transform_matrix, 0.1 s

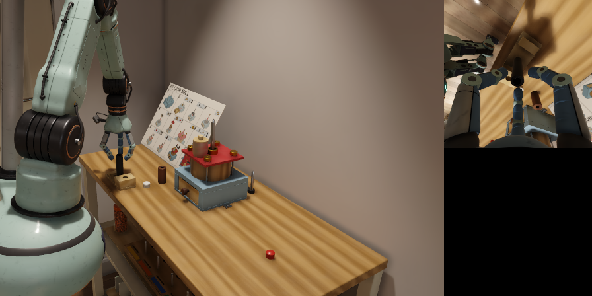R 250 303 103, -1 0 -100, 100 5 -1, 41, tips 0 -28 146, 25 14 147, -25 14 147. Base. Camera -203 -941 641, 54 76 -36, 82 -57 5
matrix: -0.049 0.999 -0.005 0.250 0.999 0.049 -0.005 0.303 -0.004 -0.005 -1.000 0.103; gripper: 0.041; thumb: 0.000 -0.028 0.146; index: 0.025 0.014 0.147; middle: -0.025 0.014 0.147
base: 0.000 0.000 0.000

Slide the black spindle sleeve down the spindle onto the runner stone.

matrix: -0.050 0.999 -0.004 0.250 0.999 0.050 -0.004 0.303 -0.003 -0.004 -1.000 0.097; index: 0.025 0.014 0.146
